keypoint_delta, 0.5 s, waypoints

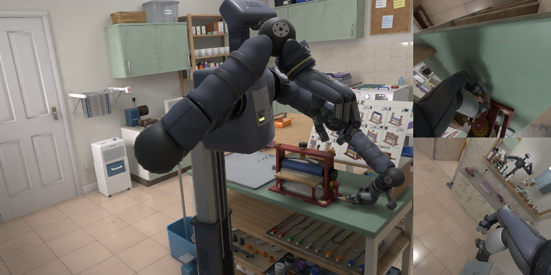R 232 189 633, 0 100 0, 85 0 -53, 15, tips 15 32 124, 24 62 125, 6 62 125, -10 40 66, -22 39 59. L 549 669 1285, -80 33 50, -56 -70 -44, 8, tips 14 -30 124, 16 -61 126, 6 -45 62, -10 -43 56, -22 -42 51. Base. Camera 701, -2 26 97, 100 8 0

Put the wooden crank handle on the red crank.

R499500500497500502505500498t501500500m500500500r500500499l500500500 L491501510504504503495493496t503488497i502513496m500501501r500501500l501500500 B500500500
